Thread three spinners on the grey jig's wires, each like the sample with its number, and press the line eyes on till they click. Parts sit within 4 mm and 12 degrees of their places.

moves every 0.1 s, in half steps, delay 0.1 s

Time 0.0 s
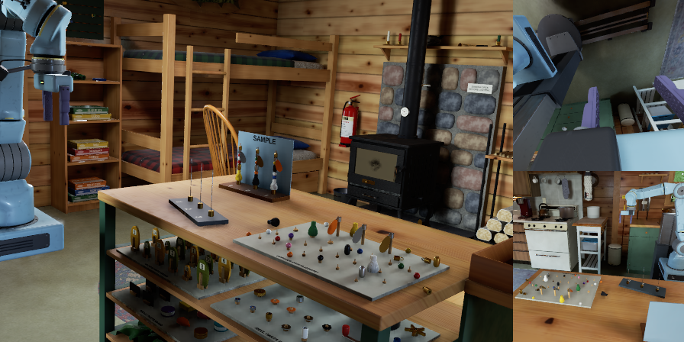C511 R391535537501600500566499425072e344475603

hold
B500498500
B500494500
B500487500
B500480500
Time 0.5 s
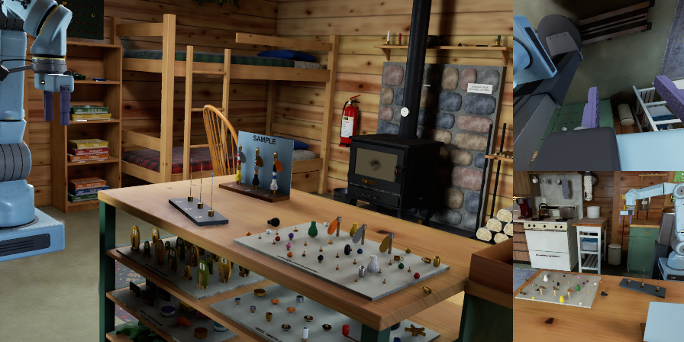C511 R392535535501600500566499425072e345475602

B500474500
B500468500
B500463500
B500458500
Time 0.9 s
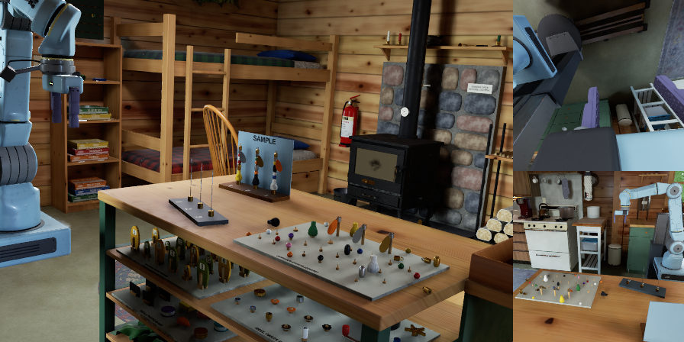C511 R400535526501600499566499425072e352475594

B500453500
B500447500
B500443500
B500440500
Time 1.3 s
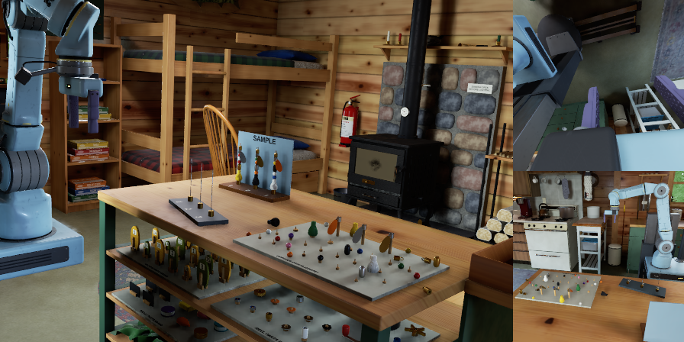C511 R415535510501600500566499425072e366475579

B500437501
B500434501
B500431500
B500430500
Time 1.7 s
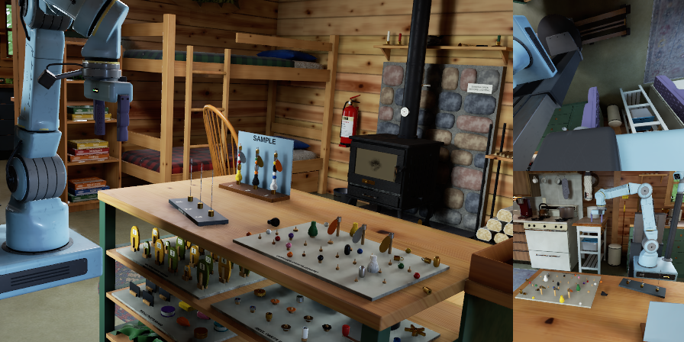C511 R434535490501600500566499425072e384475559

B500430500
B500429500
B500428500
B500430500
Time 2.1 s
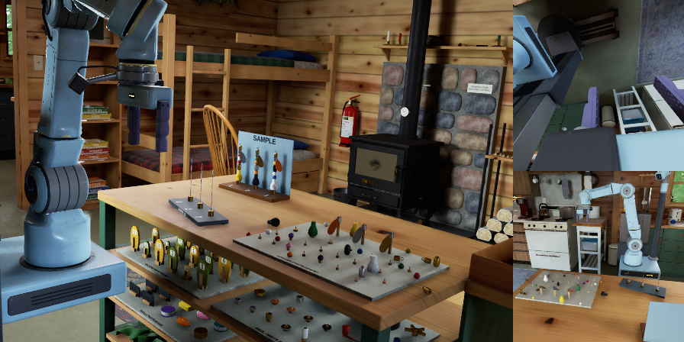C511 R454535467501600500566499425072e404475536

B500432500
B500433500
B500436500
B500440500
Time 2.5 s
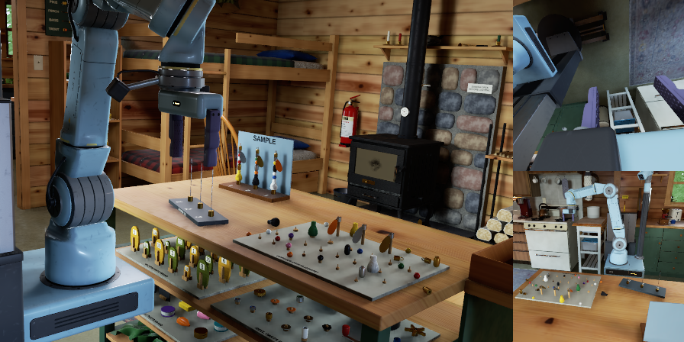C511 R474536444500600500566500425072e424475513

B500443501
B500448501
B500453500
B500456500
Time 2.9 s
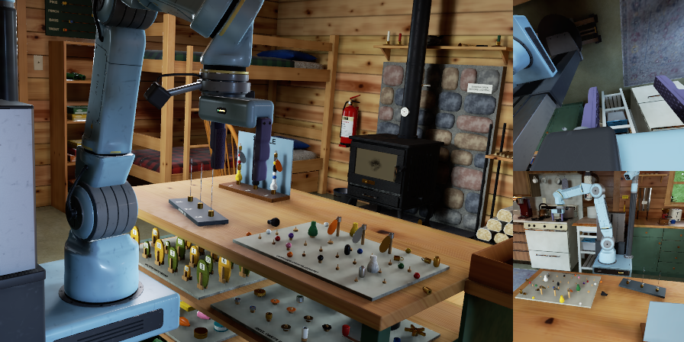C511 R490535427501600500567499425072e441475495

B500462500
B500468500
B500474500
B500480500
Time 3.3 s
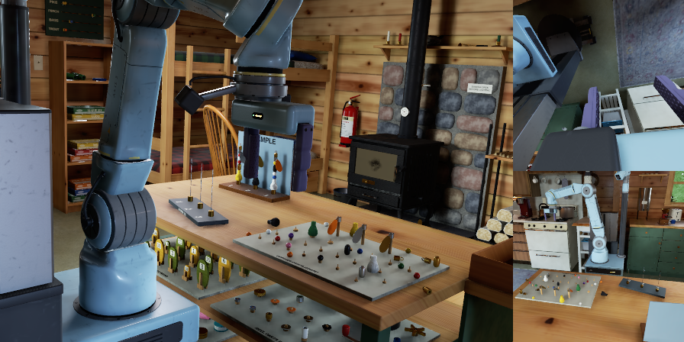C511 R501535415501600500567499425072e453475482

B500486500
B500493500
hold
hold
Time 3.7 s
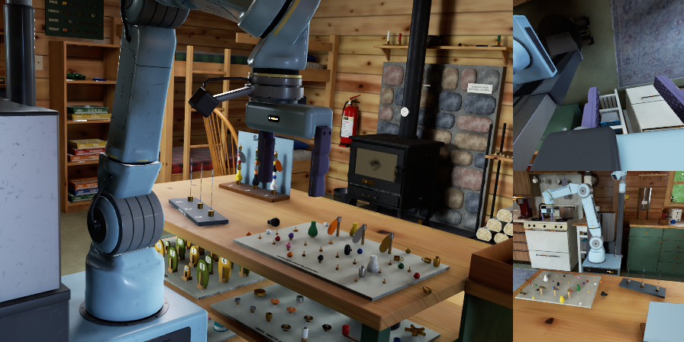C511 R504535411501600500567499425072e457475477

hold
hold
R504496512500500500460
R511494531502500501460
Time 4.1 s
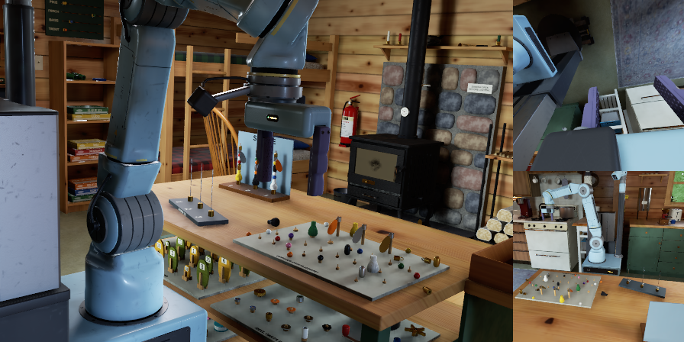C511 R504535412501600500566499425072e457475478

R523502564502500501460
R534514595500502500460
R541522614498504499469
R544528621500504500500
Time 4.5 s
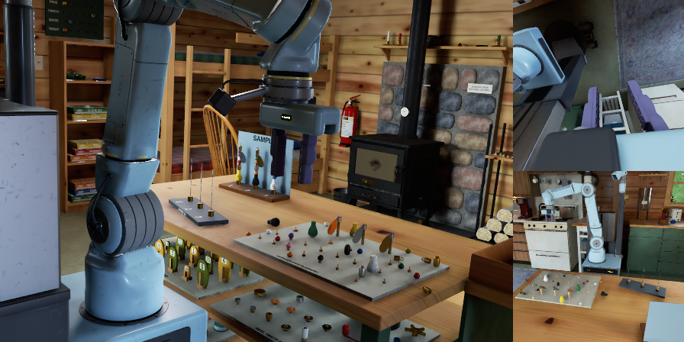C511 R510537428500600500566500425031e454474483

R545530623500506500500
R544532621500506500500
R543532619500506500500
R544534621500506500500
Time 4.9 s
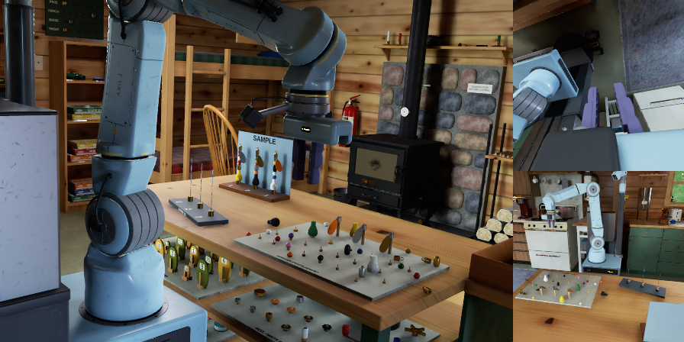C511 R520543454500600500563500422021e449473490

R543536622500508500500
R544536621500508500500
R545536619500506500500
R544536618500506500500
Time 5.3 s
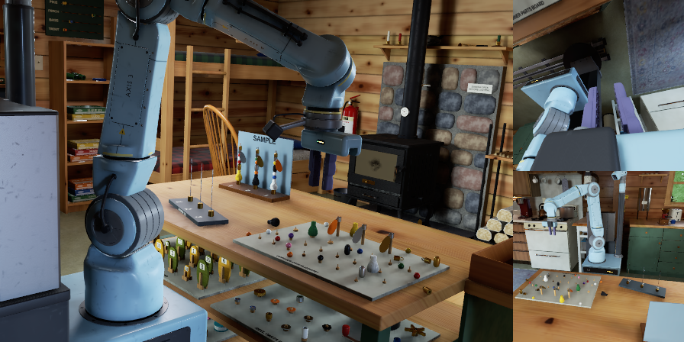C511 R529551480500600499559499419021e452473492

R544538621503508499500
R544538618501508498500
R544538618500506500500
R546540622500506500500e578520512
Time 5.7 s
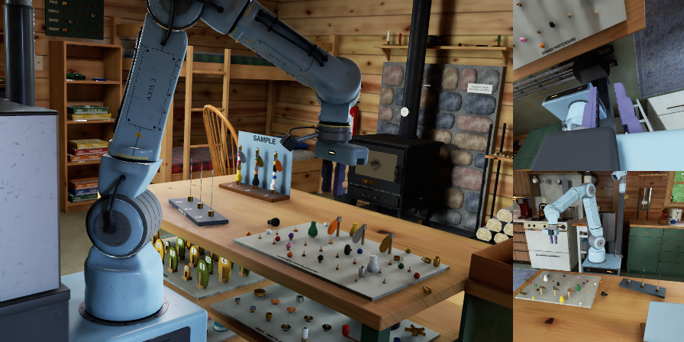C511 R539559506500600500554500416021e463475493

R544538618501508498500
R544538618501508498500
R544540618500506500500
R545542619500506500500
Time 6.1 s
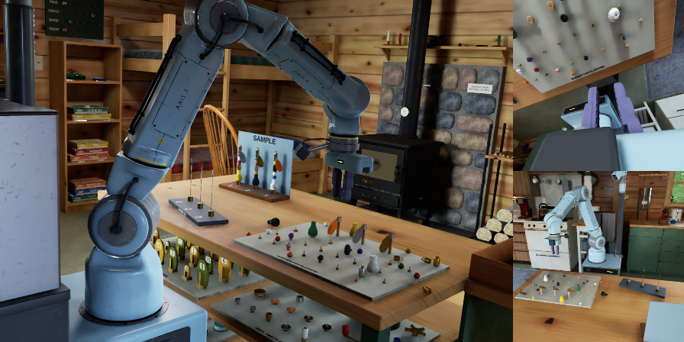C511 R548568532500600500550500414021e481480498

R544542618500508500500
R544542618501508498500
R545544616501506498500
R544544613
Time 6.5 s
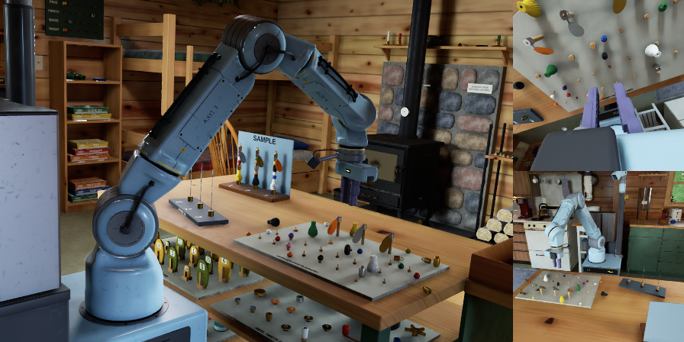C511 R558577558500600500546500411021e498491511

R542546612500502500500
R539546603
R534540588501502498500
R527534569
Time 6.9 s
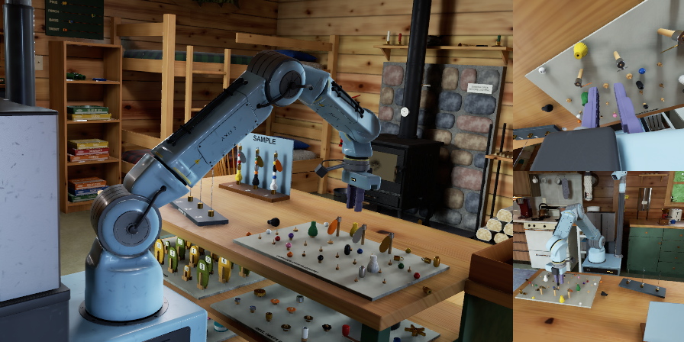C511 R567587582499600500544500410021e510507528

R518524542
R512518522
R506508509
hold
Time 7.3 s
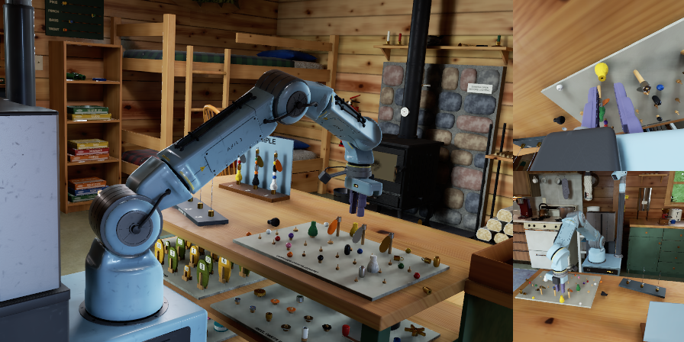C511 R570592591500600500544500410021e514516537

hold
hold
R503506499
R503516499
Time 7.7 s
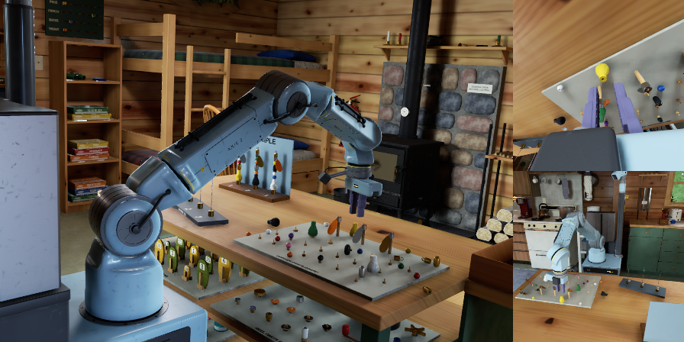C511 R570592591500600500544500410021e514517537

R502528501e511514498
R500534500
R501530498
R501516498
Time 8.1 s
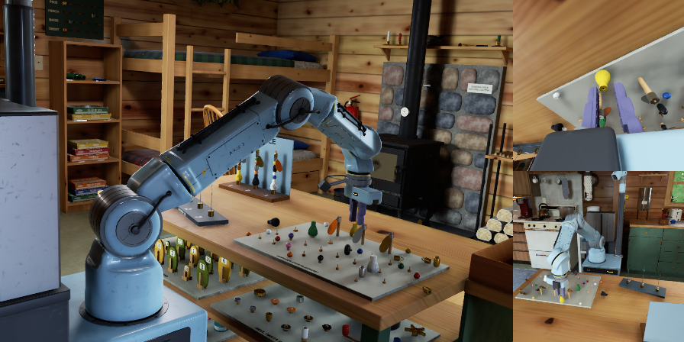C511 R570598591500600500544500410021e516519537

hold
hold
R500500500500500500489
hold
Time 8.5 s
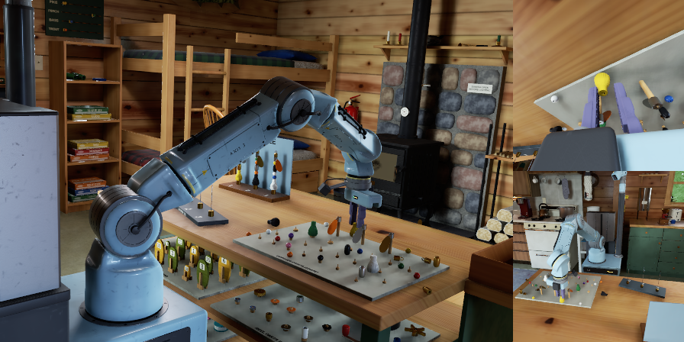C511 R571599590500600500544500410021e516520537

hold
R501500498
R501500498500500500497
hold
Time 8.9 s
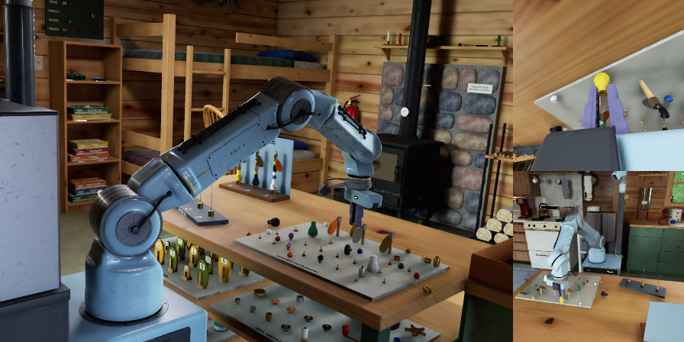C511 R571599590500600500544500410011e516520537

hold
hold
R499484502
R496462502
R480434509
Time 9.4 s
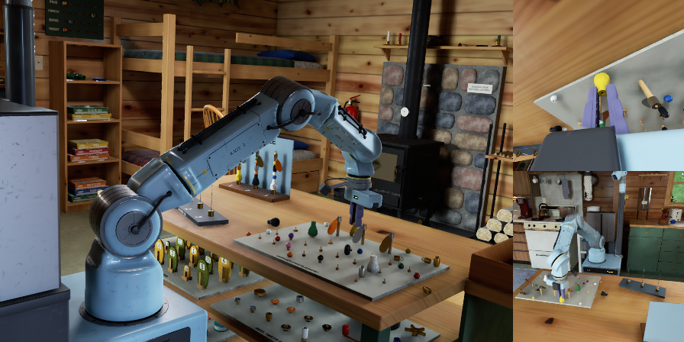C511 R571598590500600500544500410011e516519537

R461416520
R437414536
R422426545
R407438553
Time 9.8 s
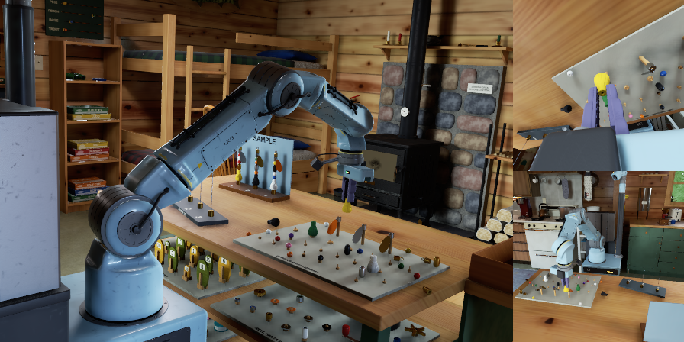C511 R563582595500600500544500410011e509511537

R402448554
R397458558
R397464558
R397472558e457482520
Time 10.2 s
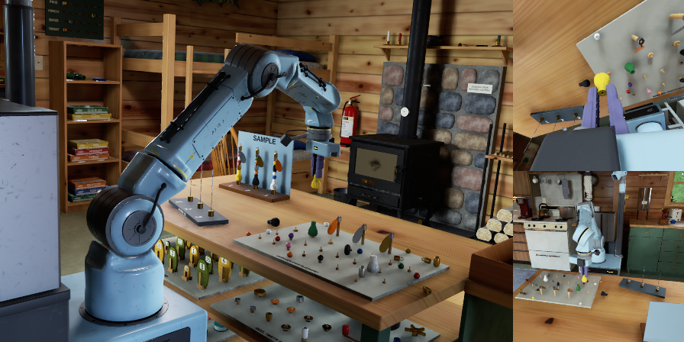C511 R542570606500600500544500410011e496503541

R394474558
R394478558
R391480559
R393484560
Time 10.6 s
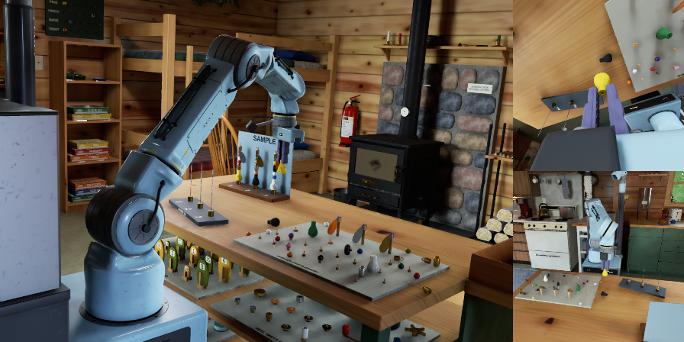C511 R519564619500600500544500410011e486499546

R394486558
R394490558
R390492561
R392492562
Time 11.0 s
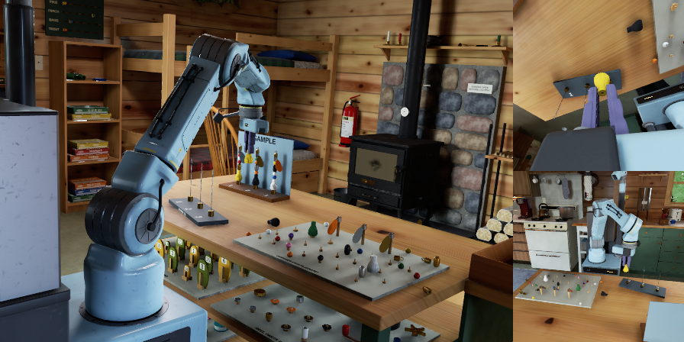C511 R496561632500600500544500410011e476500554

R393494560
R398496556
R405498553
R421500542
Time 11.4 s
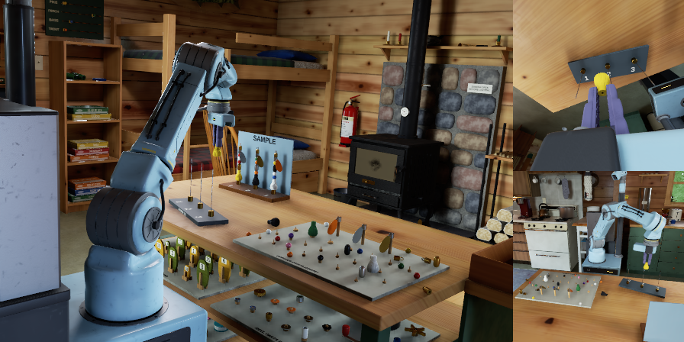C511 R472560645500600500544500410011e465505564

R439502532500500500500
R460500522
R476500516
R491500506
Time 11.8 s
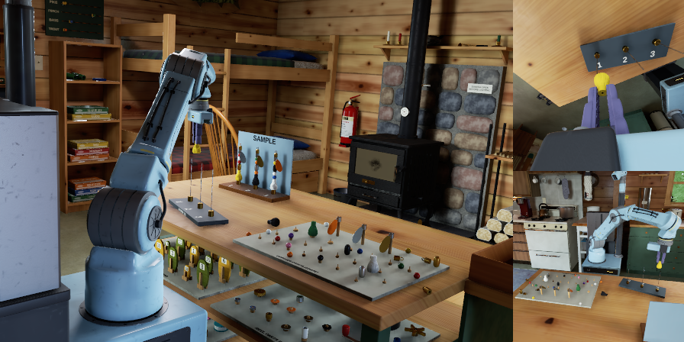C511 R458560653500600500544500410011e457511571

hold
R500500500
hold
R497502501e507500500
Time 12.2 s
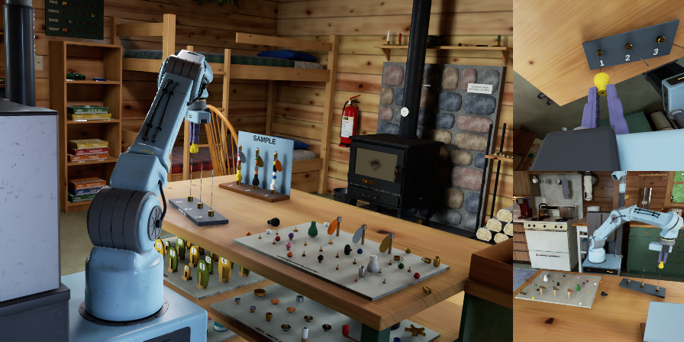C511 R457560653500600500544500410011e456511572

R493512500
R491520499
R491518499
R497510498
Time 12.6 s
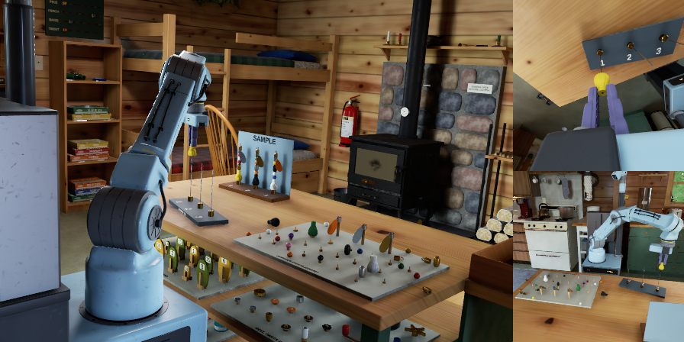C511 R456563653500600500544500410011e457511572

R500510500
R502512501
R500524500
R501534498
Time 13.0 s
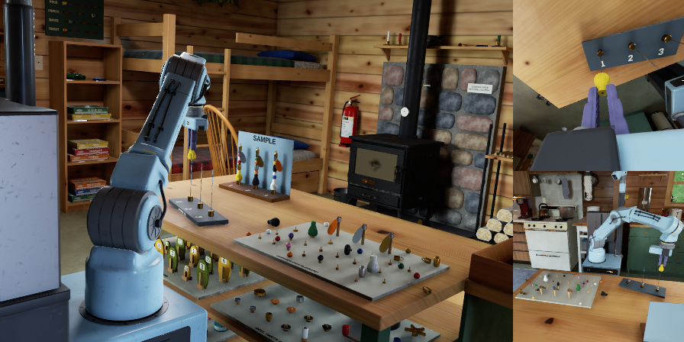C511 R456565653500600500544500410011e457511572

R500540500
R500540500
R500538500
R500538500
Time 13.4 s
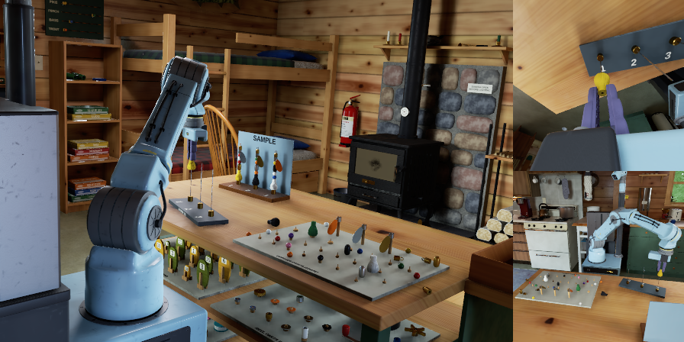C511 R456574653500600500544500410011e459512573

R500540500
R500540500
R500540500
R500536500
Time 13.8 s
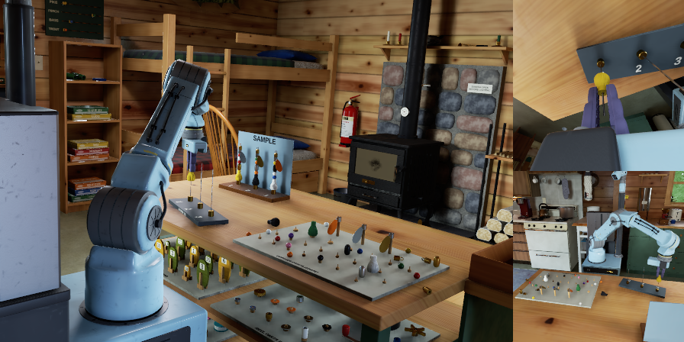C511 R456582653500600500544500410011e460514574

R500522500
hold
hold
R500500500500500500510
hold
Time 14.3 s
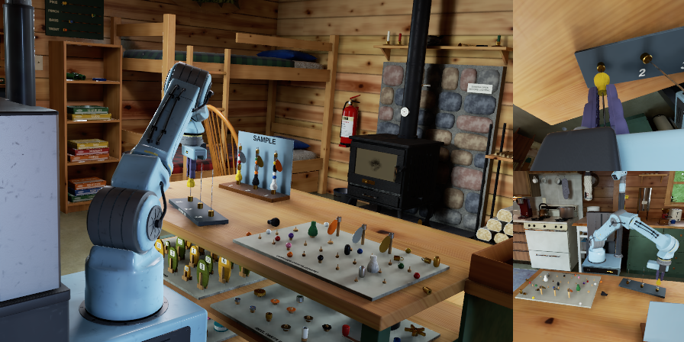C511 R456586653500600500544500410011e460515575

hold
hold
R502498501
R512492508
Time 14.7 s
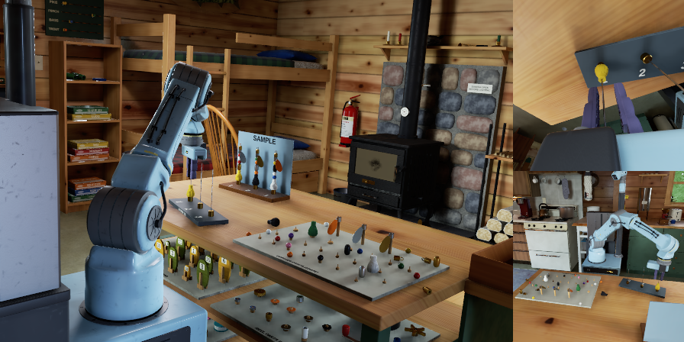C511 R456586653500600500544500410021e460515575

R526486514
R553484503
R577484483500502500500
R597486460500508500500
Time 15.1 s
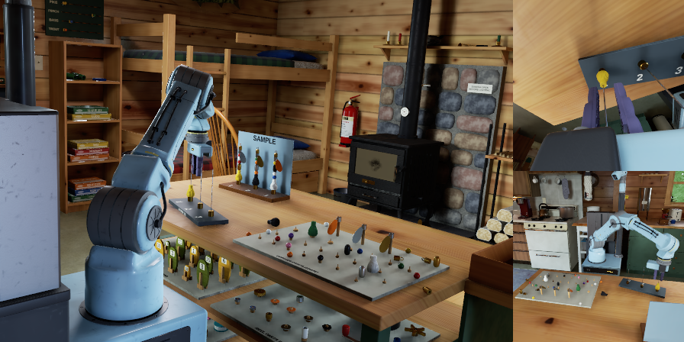C511 R462584655500600500544500410021e462517575

R607492440500514500500e560464450
R611494430500520500500e560462443
R611496426500524500500e553464443
R609500422500526500500e547468445
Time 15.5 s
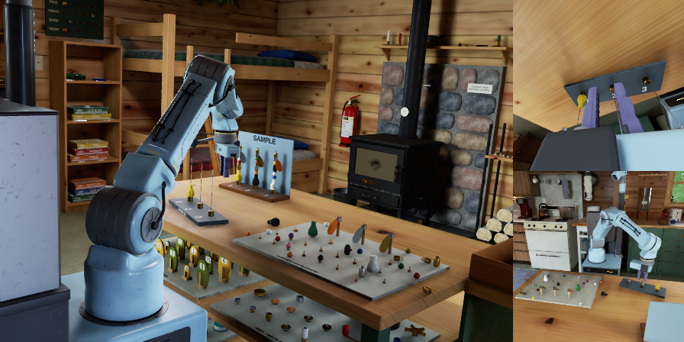C511 R484582643500600500535500406021e474510565

R610502420500528500500e544472445
R604504422500526500500e542478449
R604504422498526499500e540482452
R606504418498526499500
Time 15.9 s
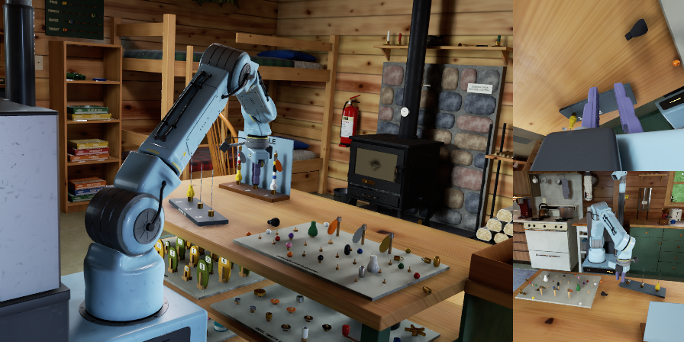C511 R507582626500600501516501401021e484503553

R605506417500526500500
R601506420500526500500
R605508417500528500500
R602508418500526500500
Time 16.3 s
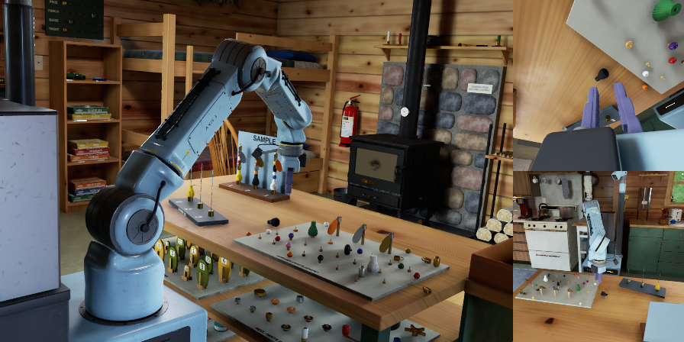C511 R530583608500600500496500400021e492501544

R602508418500526500500
R602508418498526499500
R602510418498526499500e547520463
R599510418500526500500
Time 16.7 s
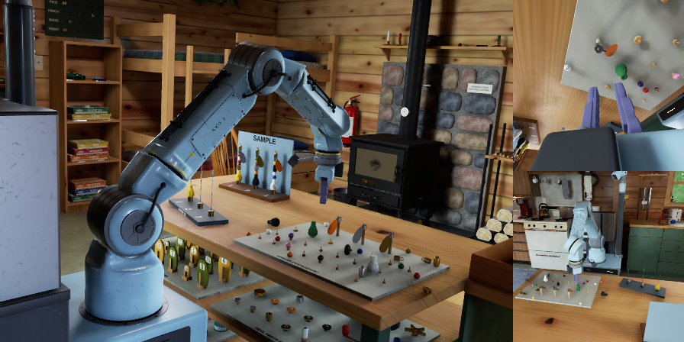C511 R553585590500600500476500403021e501503536

R600512417500526500500
R600512417500526500500
R600514417500526500500
R601516415500522500500
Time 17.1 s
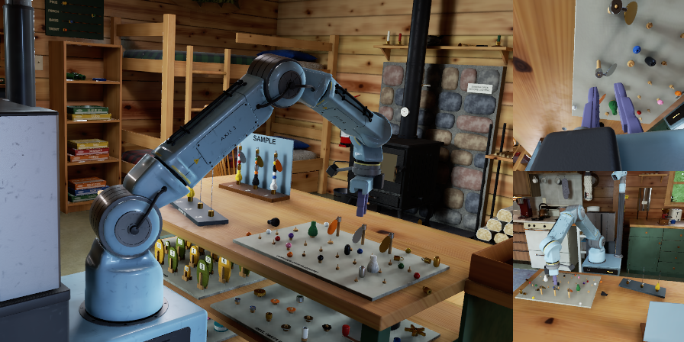C511 R574588572500600500457500410021e511509529

R600518417500518500500
R596518419501512498500
R591520423499506497500
R576522437
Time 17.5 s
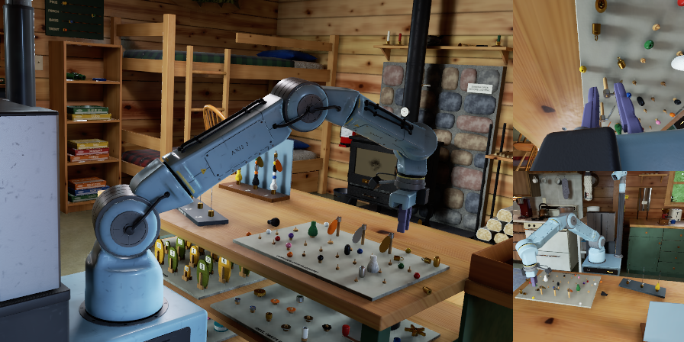C511 R596591554500600500445500416021e523520522

R559522452500502500500
R539518468
R523514482
hold
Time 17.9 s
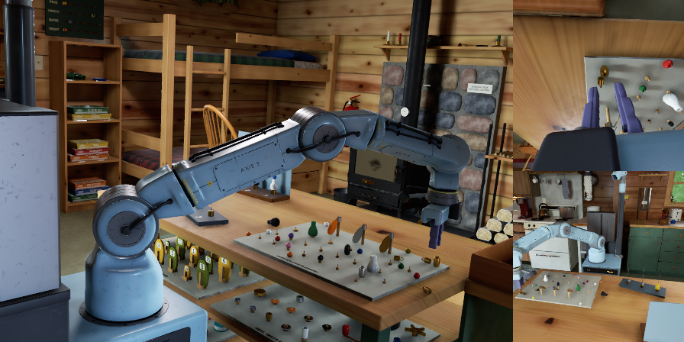C511 R609595542500600500444500417021e532534519

R503502499
hold
hold
hold
hold
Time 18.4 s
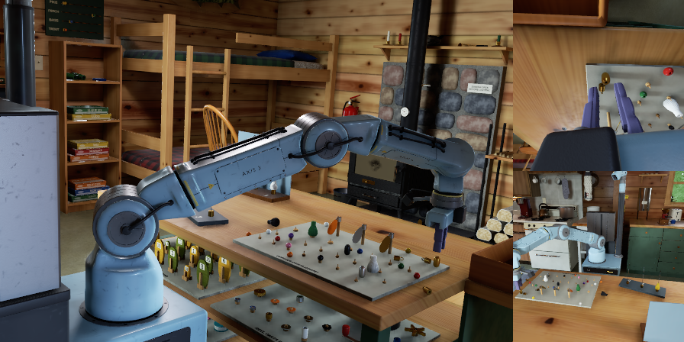C511 R610596542500600500444500417021e533536518

hold
R499500502
hold
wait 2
R497506498
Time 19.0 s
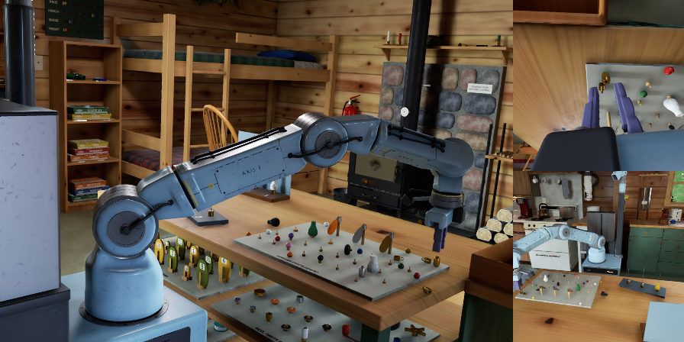C511 R610597542500600500444500417021e533535518

R496514495
R498528496
R498540499
R498534499
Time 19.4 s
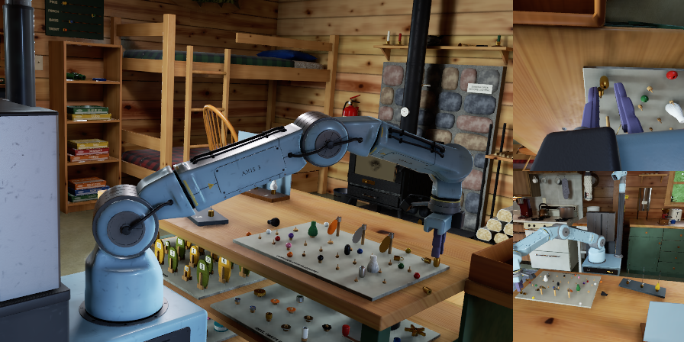C511 R610601541500600500444500417021e533535518

R499516497
hold
hold
R500500500500498500490
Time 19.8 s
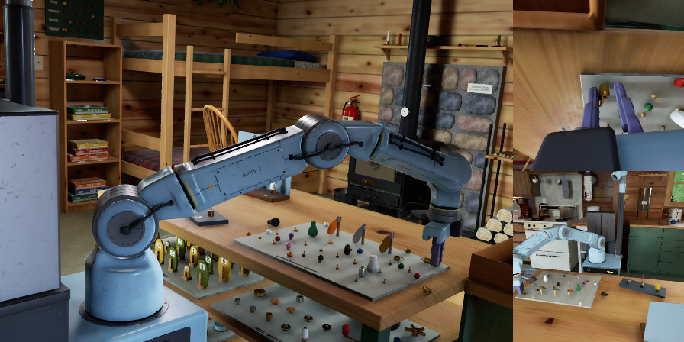C511 R610604541500600500444500417021e533536518

hold
R498500499500500500500
hold
R500500500500500500497
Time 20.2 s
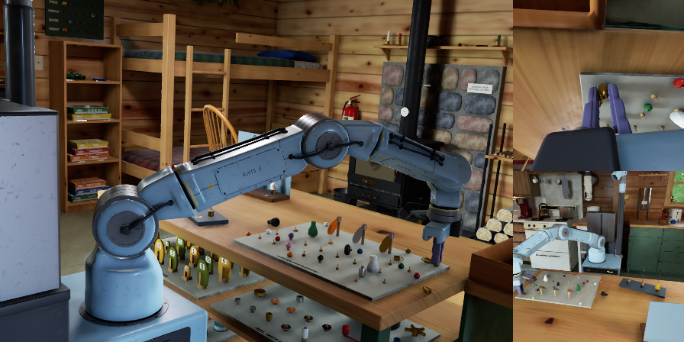C511 R609604541500600500444500417013e533536518

R500500500500500500497
R500500500500500500497
hold
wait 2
R500484500
